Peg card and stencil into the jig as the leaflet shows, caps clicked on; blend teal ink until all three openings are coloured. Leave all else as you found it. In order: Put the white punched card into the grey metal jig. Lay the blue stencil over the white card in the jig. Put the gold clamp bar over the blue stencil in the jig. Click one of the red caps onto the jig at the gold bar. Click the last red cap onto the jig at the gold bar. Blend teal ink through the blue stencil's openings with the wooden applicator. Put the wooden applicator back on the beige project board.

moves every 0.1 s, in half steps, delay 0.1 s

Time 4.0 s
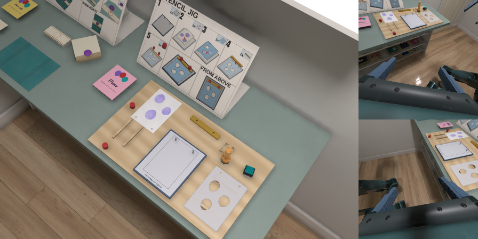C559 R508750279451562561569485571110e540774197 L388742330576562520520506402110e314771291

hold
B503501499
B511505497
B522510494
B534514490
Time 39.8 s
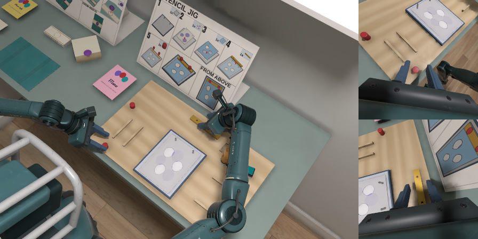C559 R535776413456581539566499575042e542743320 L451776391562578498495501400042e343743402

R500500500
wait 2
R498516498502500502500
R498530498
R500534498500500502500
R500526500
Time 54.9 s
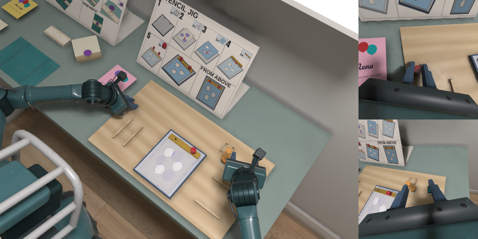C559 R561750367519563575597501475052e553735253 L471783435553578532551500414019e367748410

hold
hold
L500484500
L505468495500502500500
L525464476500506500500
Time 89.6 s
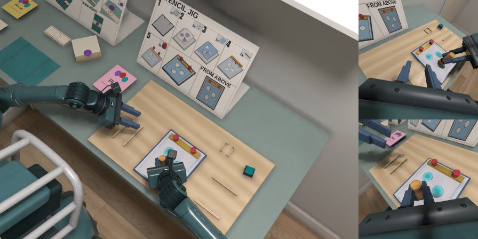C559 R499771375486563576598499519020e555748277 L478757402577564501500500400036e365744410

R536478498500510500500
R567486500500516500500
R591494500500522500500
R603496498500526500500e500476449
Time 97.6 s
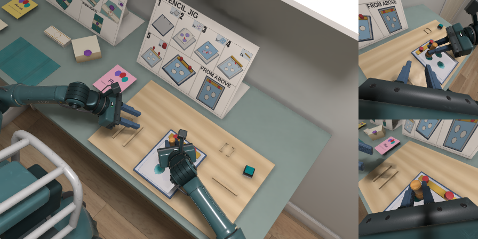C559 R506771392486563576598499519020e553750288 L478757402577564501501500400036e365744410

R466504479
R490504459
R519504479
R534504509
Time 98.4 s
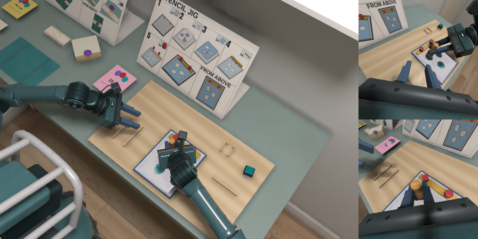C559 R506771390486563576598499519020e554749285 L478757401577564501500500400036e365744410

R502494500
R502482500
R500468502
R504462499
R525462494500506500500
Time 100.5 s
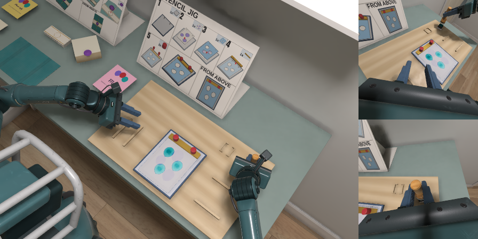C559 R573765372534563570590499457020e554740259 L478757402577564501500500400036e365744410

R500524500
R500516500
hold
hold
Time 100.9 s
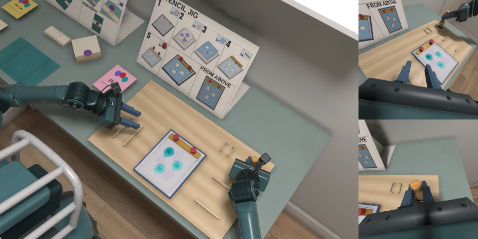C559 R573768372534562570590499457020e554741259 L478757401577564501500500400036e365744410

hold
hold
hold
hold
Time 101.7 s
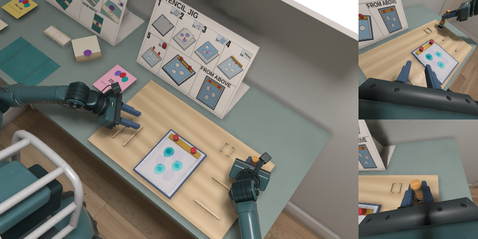C559 R573766372534563570590499457020e554740259 L478757402577564501500500400036e365744410

R440490507500482500500e500492500
R412500508500474500500e500492498
R400504507500470500500
R400506509500468500500
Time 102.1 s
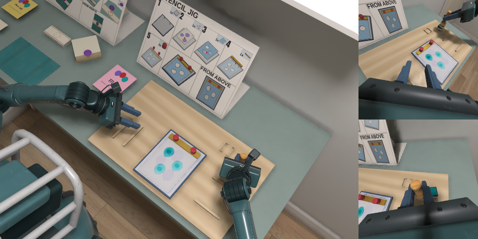C559 R558765374523563574596499471020e554739259 L478757402577564501500500400036e365744410

R400506509500468500500
R400506507500468502500
R402506507500468502500
R402504507500468500500
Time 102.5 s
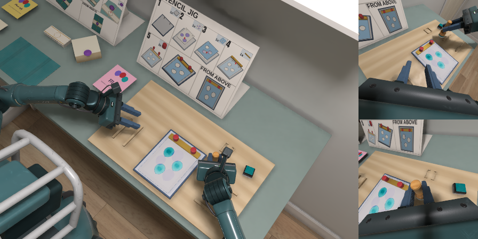C559 R536766376505563578600499495020e555741262 L478757402577564501500500400036e365744410

R400506507500470500500
R406506506500472500500e504508536
R438510504500480500500
R470516501500490500500
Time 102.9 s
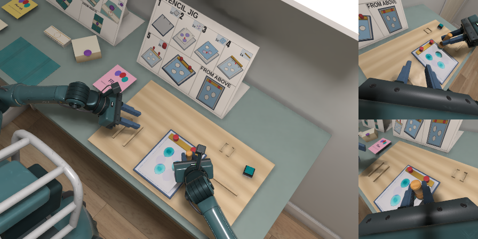C559 R516768377488563577599498517020e555743269 L478757402577564501501500400036e365744410

R490522500
R496522503
R490514516
R479504521
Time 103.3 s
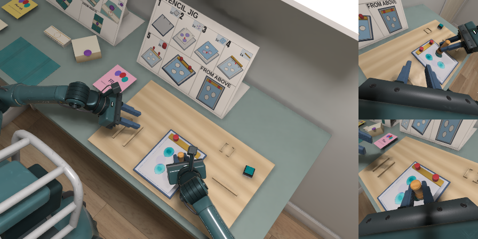C559 R513771378486563577598498519020e555745271 L478757401577564501500500400036e365744410

R471504496
R474504466
R505504465
R534504487
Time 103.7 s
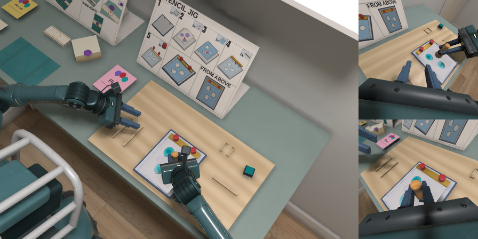C559 R508771375486563577598498519020e555746269 L478757401577564501500500400036e365744410

R534506521
R515506544
R504506536
hold
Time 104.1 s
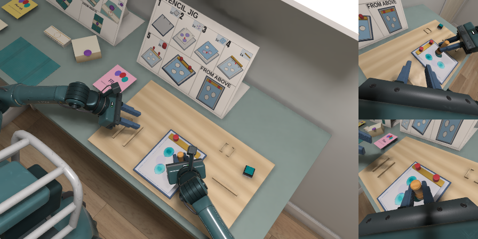C559 R513771380486563576598499519020e555746273 L478757401577564501501500400036e365744410

hold
hold
R478504489
R460504476
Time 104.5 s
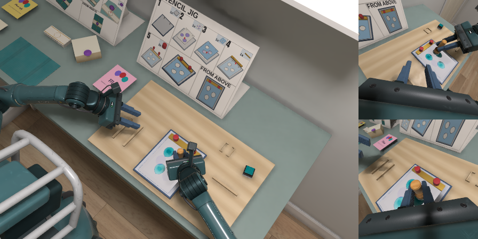C559 R512771380486563577598498519020e555747273 L478757402577564501500500400036e365744410

R478504463
R513506464
R534506495e501482478
R535506529
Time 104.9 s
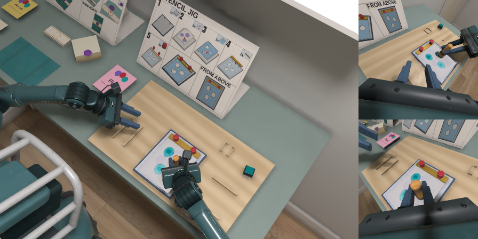C559 R511771375486563577598499519020e555745268 L478757401577564501500500400036e365744410

R506504536
R472504518
R467504485
R484504460
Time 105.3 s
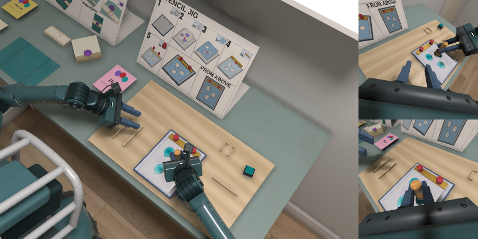C559 R509771378487563577598498519020e555746273 L478757402577564501501500400036e365744410

R516506473
R539506502
R527506530
R498504539
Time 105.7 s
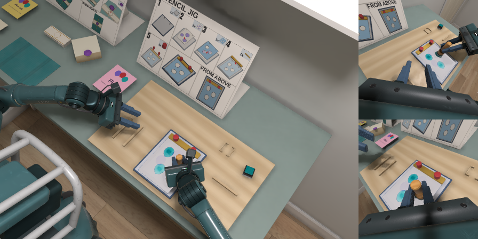C559 R513771377486563577598499519020e555745269 L478757401577564501500500400036e365744410

R471504511
R466504475
R492504463
R526506474
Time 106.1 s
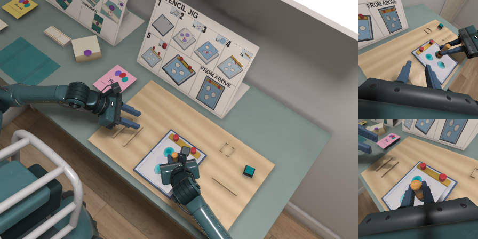C559 R509771375486563577598498519020e555746270 L478757401577564501500500400036e365744410

R536506509
R524506539
R491506532e502506540
R464504504
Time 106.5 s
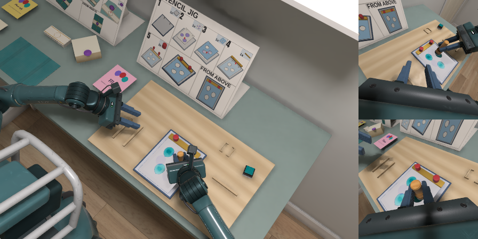C559 R512771380486563577598498519020e555746272 L478757402577564501501500400036e365744410

R472504474
R498506460
R524506482
R534506513
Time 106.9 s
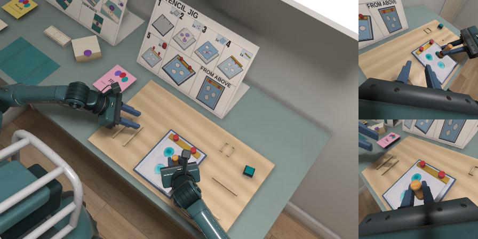C559 R510771375486562577598499519020e555745268 L478757401577564501500500400036e365744410

R527506520
R512504510
hold
hold
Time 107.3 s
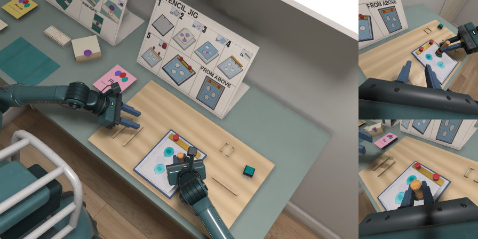C559 R513771377486563576598499519020e555745269 L478757401577564501500500400036e365744410

R502494500
R504482499
R514476500500504500500
R532480499500510500500
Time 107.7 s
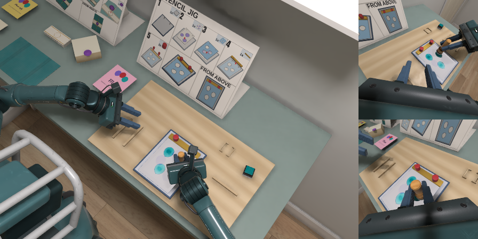C559 R515768377487563576598498518020e555744269 L478757402577564501500500400036e365744410

R562486496500520500500
R586492495500526500500
R598496493500530500500
R600496493500532500500
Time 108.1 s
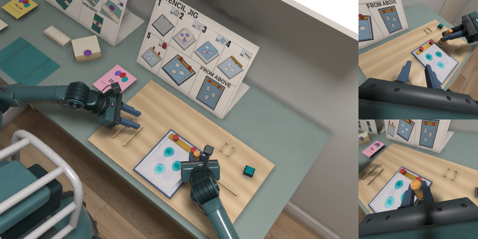C559 R531766376501563578600499500020e555741263 L478757402577564501500500400036e365744410

R600496493500532500500
R600496493500530500500
R600496493500530500500
R600496491500532500500e499490496
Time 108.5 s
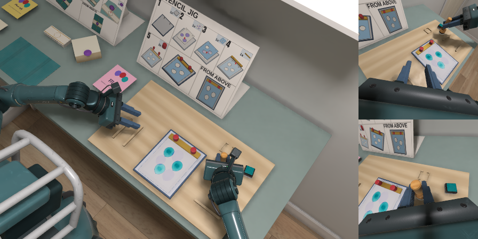C559 R553765374518563575597500477020e554740259 L478757402577564501500500400036e365744410

R598496491500532498500e501490496
R592496492500528498500
R562504494500520500500
R530512497500510500500
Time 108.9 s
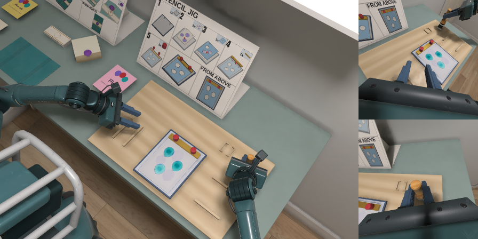C559 R572765372533563570591500458020e554739259 L478757402577564501501500400036e365744410

R510522498
R502526500
R500518500
R498508500500500500500
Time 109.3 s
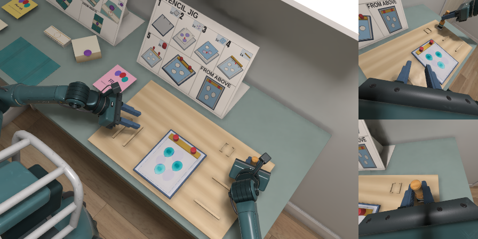C559 R573768372534563570590499457020e554740259 L478757401577564501500500400036e365744410

hold
hold
hold
hold
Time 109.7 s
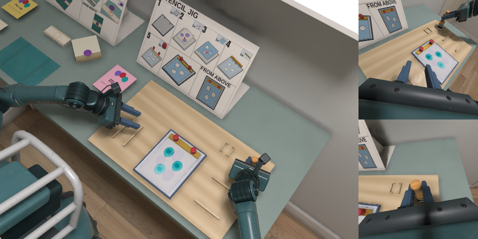C559 R573768372534562570590499457020e554740259 L478757401577564501500500400036e365744410

hold
R500496500
R498484500
R484476502500496500500
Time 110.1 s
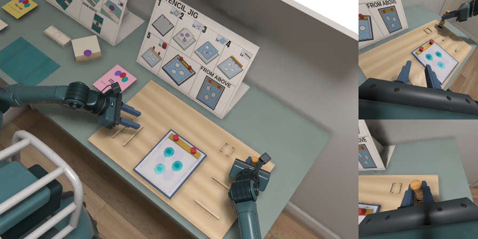C559 R573767372534563570590499457020e554740259 L478757402577564501500500400036e365744410

R464478502500490500500
R434490502500484500500
R410500504500478500500
R399506503500474500500
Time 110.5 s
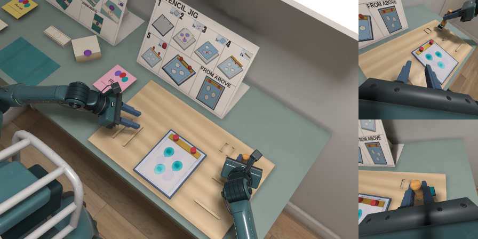C559 R560764373526563573594499467020e554739259 L478757402577564501500500400036e365744410

R397506504500474500500
R395504504500474500500
R395504504500474500500
R397504502498474502500
